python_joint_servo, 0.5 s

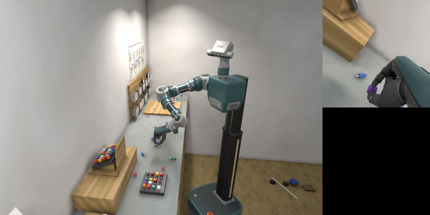R joints 78 16 -102 103 31 -106 120, 539 4 105, 20 -14 -97, 83 -50 24, 6, tips 15 31 125, 16 59 126, 6 44 67, -10 41 60, -22 41 54. Torso joints 776. Base. Camera 1003 1137 866, -37 -85 -39, -92 40 0
arm.servo_j([1.358, 0.276, -1.784, 1.801, 0.549, -1.853, 2.090])
arm.gripper.move(0.006)
arm.move_thumb(0.015, 0.031, 0.125)
arm.move_index(0.016, 0.059, 0.126)
arm.move_middle(0.006, 0.044, 0.067)
arm.move_ring(-0.010, 0.041, 0.060)
arm.move_little(-0.022, 0.041, 0.054)
torso.move(0.776)
base.move(0.000, 0.000, 0.000)

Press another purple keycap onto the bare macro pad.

arm.servo_j([1.279, -0.092, -1.708, 1.315, 0.478, -1.812, 1.983])
arm.gripper.move(0.000)
arm.move_thumb(0.016, 0.038, 0.123)
arm.move_index(0.017, 0.051, 0.124)
arm.move_little(-0.021, 0.040, 0.055)
